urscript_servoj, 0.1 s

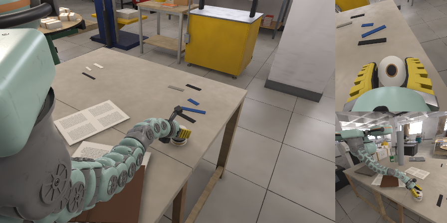R joints -68 14 5 11 -22 -12 -142, 593 469 63, 64 51 -58, 63 -78 -1, 55. Torso joints 614. Camera 391 -196 666, 18 78 -59, 98 -20 2
servoj([-1.1922, 0.2524, 0.0922, 0.1856, -0.3837, -0.2174, -2.4859])
rq_move(94)
set_torso([0.614])

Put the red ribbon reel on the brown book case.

servoj([-1.1769, 0.2170, 0.0779, 0.2593, -0.3383, -0.2785, -2.5623])
rq_move(121)
